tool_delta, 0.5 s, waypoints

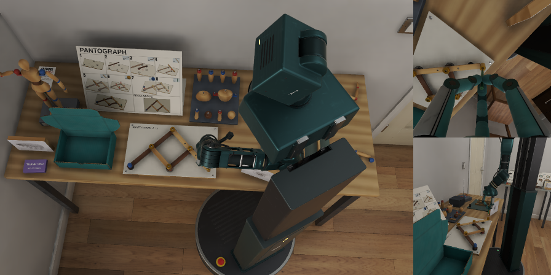R 4 1397 520, 0 100 1, 8 1 -100, 3, tips 0 -10 152, 8 4 152, -9 5 152. Base. Camera 2328, 0 92 40, 100 0 0

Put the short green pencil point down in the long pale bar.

R499501505501501499497t500504498i494495496m505495497 B500500500
